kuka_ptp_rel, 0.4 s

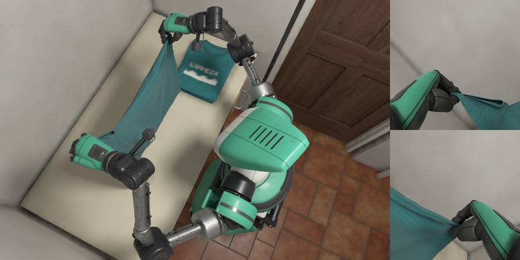R joints 114 42 -40 95 66 -105 32, 509 -214 1340, 33 5 -94, 94 12 33, 0, tips 14 42 125, 21 53 126, 6 52 126, -12 47 121, -28 49 110. L joints 128 49 -50 91 63 -94 31, 510 260 1425, 57 1 -82, -82 1 -57, 0, tips 16 -47 122, 23 -55 127, 3 -47 125, -13 -47 122, -28 -49 109. Torso joints 213. Base. Camera 143 349 2187, 14 -33 -93, -90 -43 2

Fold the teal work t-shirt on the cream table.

R: PTP_REL {A1 2.57, A2 -1.69, A3 -0.06, A4 -2.58, A5 -2.47, A6 1.81, A7 -1.59}
L: PTP_REL {A1 3.32, A2 -3.62, A3 -4.52, A4 -0.91, A5 -9.27, A6 -4.77, A7 5.53}
